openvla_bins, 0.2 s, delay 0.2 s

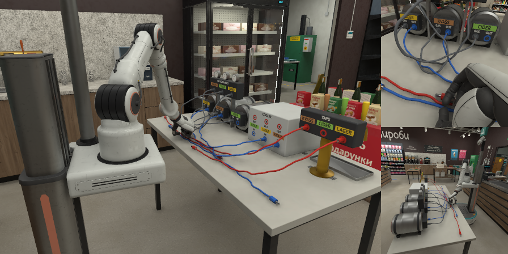R -62 50 1589, -24 69 68, 91 -9 41, 0, tips 24 52 155, 26 81 157, 9 61 105, -14 57 94, -30 56 85. Base. Camera 1362, -1 -95 -32

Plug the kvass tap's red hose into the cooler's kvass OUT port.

140 125 134 128 128 128 4 128 127 128 128 130 127 128 128 128 128 128 128 128 128 128 128 128 128
